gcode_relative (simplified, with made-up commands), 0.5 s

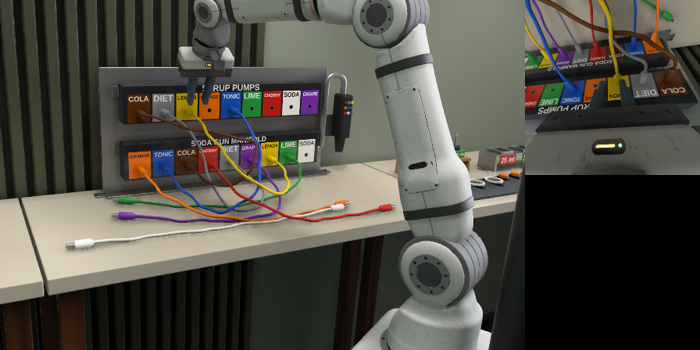R 662 -91 230, 42 -26 -87, 51 86 -1, 24. Base. Camera -145 845 421, 53 -80 -28, -82 -57 5

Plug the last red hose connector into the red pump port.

G91 G1 X-124.7 Y-59.5 Z-16.0 A-0.4 B-0.5 C-23.6 S24.3
